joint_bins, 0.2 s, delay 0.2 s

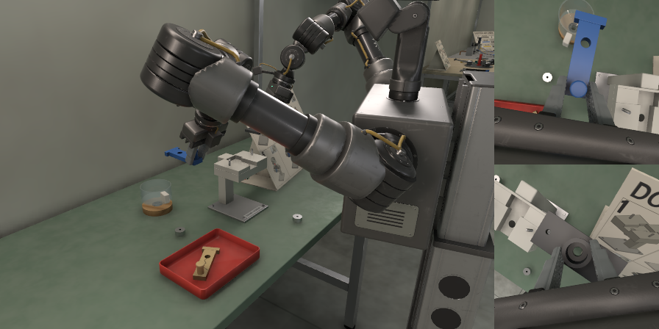R joints 148 35 -121 134 -52 15 -22, 444 -184 243, 34 20 -92, 52 -86 0, 38. L joints 123 26 -100 120 -69 1 -11, 525 113 212, 43 -20 -88, -32 -95 6, 29. Torso joints 614. Camera 40 915 570, 36 -85 -38, -92 -39 0

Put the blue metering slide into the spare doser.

128 128 128 128 128 128 128 1 136 106 138 140 124 131 169 0 128
